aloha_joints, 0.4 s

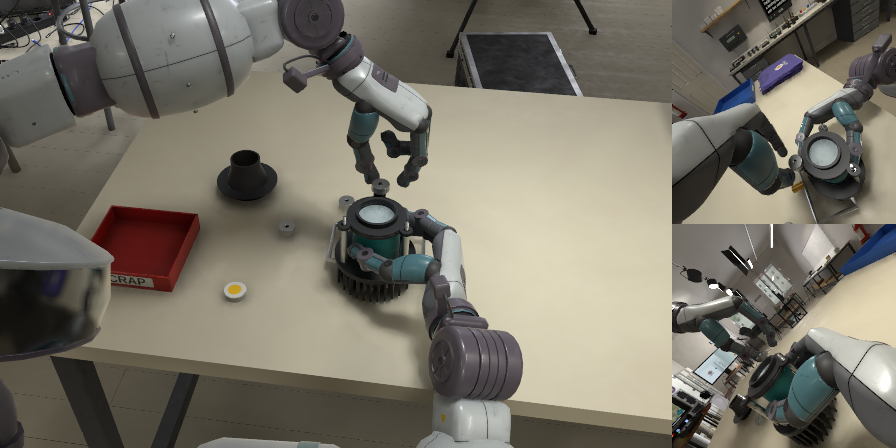R joints 33 13 14 130 -137 51 -117, 695 -242 70, 57 80 -20, 82 -58 2, 58, tips 27 18 153, 31 95 154, 6 96 154. L joints 125 8 -82 74 106 -65 -30, 761 -252 134, -1 0 -100, 5 100 0, 11, tips 21 -35 153, 23 -79 155, 9 -54 93. Torso joints 291. Base. Camera -39 -235 746, 75 5 -66, 7 -100 0
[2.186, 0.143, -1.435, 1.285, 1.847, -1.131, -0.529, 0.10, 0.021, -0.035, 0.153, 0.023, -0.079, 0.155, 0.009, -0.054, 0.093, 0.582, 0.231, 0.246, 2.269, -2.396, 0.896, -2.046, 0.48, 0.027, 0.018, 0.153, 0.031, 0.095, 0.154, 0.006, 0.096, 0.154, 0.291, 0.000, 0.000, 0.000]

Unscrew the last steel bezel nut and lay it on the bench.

[2.183, 0.171, -1.435, 1.341, 1.850, -1.130, -0.526, 0.11, 0.021, -0.035, 0.153, 0.023, -0.079, 0.155, 0.009, -0.054, 0.093, 0.581, 0.228, 0.243, 2.256, -2.399, 0.904, -2.043, 0.36, 0.025, 0.060, 0.142, 0.029, 0.069, 0.148, 0.006, 0.082, 0.150, 0.291, 0.000, 0.000, 0.000]
